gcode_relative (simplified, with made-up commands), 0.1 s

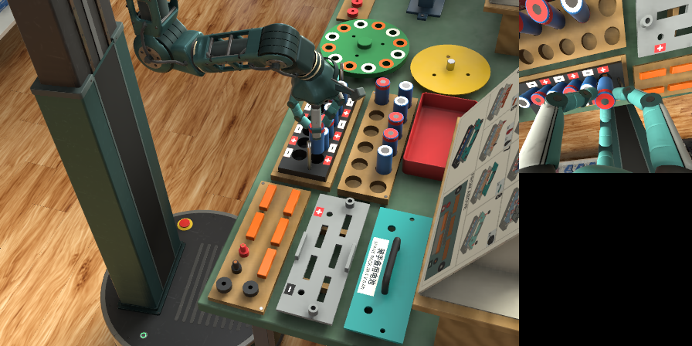R 374 -10 128, 0 0 -100, -75 -66 0, 26, tips 0 -22 152, 18 10 152, -18 10 152. Base. Camera 563 -1014 1114, -21 64 -74, 97 22 -8

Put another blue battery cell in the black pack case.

G91 G1 X-0.2 Y0.0 Z-7.6 A0.0 B0.0 C0.0 S10.8
M100 (index) 1.2 -0.5 0.3
M100 (middle) -0.5 -1.3 1.0
